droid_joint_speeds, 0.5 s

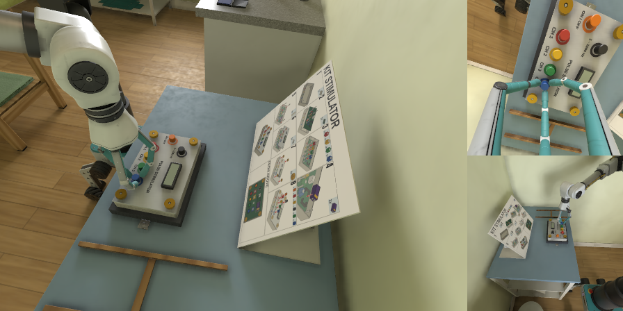R joints 80 89 -103 123 76 -71 47, 386 -477 69, 0 -1 -100, 98 -19 0, 20, tips 0 -17 199, 14 8 199, -14 8 199. Torso joints 415. Base. Camera 627 -747 557, -4 62 -78, 98 16 8

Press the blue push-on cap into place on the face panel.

[0.01, 0.01, 0.01, 0.01, 0.01, -0.02, 0.00, 0.84, 0.000, -0.004, 0.002, 0.008, 0.003, 0.000, -0.003, 0.002, 0.000, 0.000, 0.000, 0.000, 0.000]
